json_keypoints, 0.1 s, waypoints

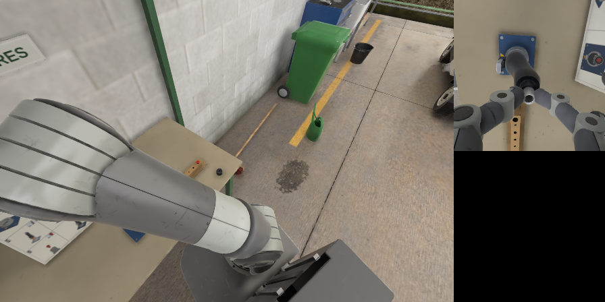R 475 313 238, 7 1 -100, 94 33 7, 10, tips 0 -18 175, 30 97 176, 0 15 178, -30 94 176. Base. Camera 1 115 942, 50 -34 -80, -57 -82 0
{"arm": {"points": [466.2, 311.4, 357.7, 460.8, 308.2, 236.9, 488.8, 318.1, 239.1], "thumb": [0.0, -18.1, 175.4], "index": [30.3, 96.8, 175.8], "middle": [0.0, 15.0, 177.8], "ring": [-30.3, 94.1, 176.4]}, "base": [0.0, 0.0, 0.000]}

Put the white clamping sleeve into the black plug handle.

{"arm": {"points": [466.6, 311.3, 357.7, 459.2, 307.5, 236.8, 490.2, 318.9, 239.1], "thumb": [0.0, -20.9, 175.4], "index": [30.3, 96.5, 176.0], "middle": [0.0, 17.3, 177.9], "ring": [-30.3, 94.0, 176.4]}, "base": [-0.5, 0.0, 0.000]}
